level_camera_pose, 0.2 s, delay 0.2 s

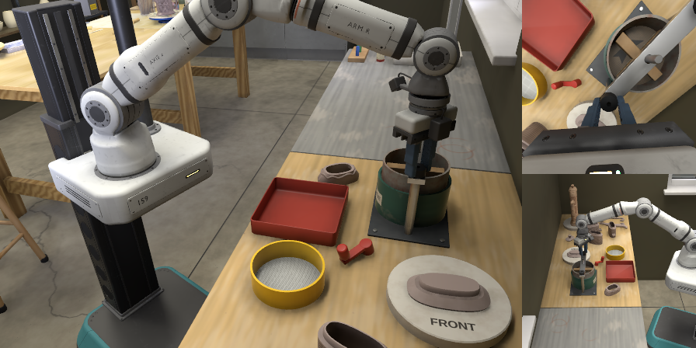R 283 425 713, 0 100 0, 88 0 47, 30. Base. Camera 594, -3 51 86, 100 6 0
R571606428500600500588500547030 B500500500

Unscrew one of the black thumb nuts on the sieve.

R571606428500600500550500587020
